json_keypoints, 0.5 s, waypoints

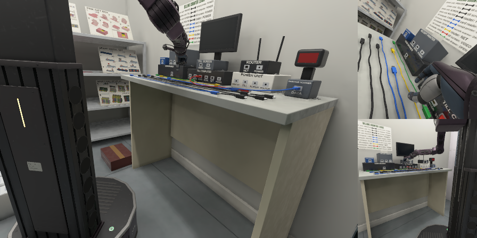R 439 -406 925, 32 5 -95, 95 -10 31, 15, tips 13 20 105, 13 58 105, 5 37 62, -8 33 55, -18 33 49. Base. Camera -588 -476 939, 95 4 -31, 7 -100 6
{"arm": {"points": [401.2, -411.9, 1038.4, 422.5, -404.5, 919.3, 455.8, -407.9, 930.2], "thumb": [12.7, 19.9, 104.5], "index": [12.9, 58.3, 105.4], "middle": [5.3, 37.1, 61.6], "ring": [-8.4, 33.4, 55.4], "little": [-18.0, 33.3, 49.4]}, "base": [0.0, 0.0, 0.000]}

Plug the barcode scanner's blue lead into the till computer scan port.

{"arm": {"points": [434.8, -406.7, 1025.4, 461.2, -373.5, 911.7, 491.3, -391.7, 919.0], "thumb": [12.8, 20.0, 104.5], "index": [12.8, 58.0, 105.4], "middle": [5.3, 37.2, 61.8], "ring": [-8.3, 33.5, 54.6], "little": [-17.9, 33.3, 49.4]}, "base": [0.0, 0.1, 0.000]}
